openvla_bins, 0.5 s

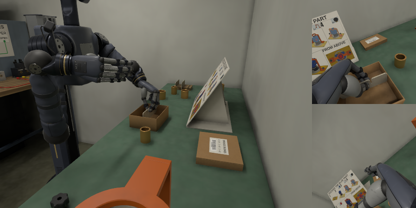R -124 -134 621, 67 -16 73, 74 27 -62, 96, tips 15 -12 123, 21 106 124, 4 106 125, -13 107 122, -28 104 102. L -30 23 874, -4 100 -2, -94 -3 34, 0, tips 15 -39 124, 23 -53 125, 6 -53 125, -10 -43 56, -22 -42 51. Base. Camera 385, -1 -94 -34

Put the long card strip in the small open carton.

128 128 128 128 128 128 255 128 128 128 128 128 128 128 128 128 128 128 128 128 128 128 128 138 131 128 128 128 0 128 128 128 128 128 128 128 128 128 128 128 128 128 128 128 128 128 128
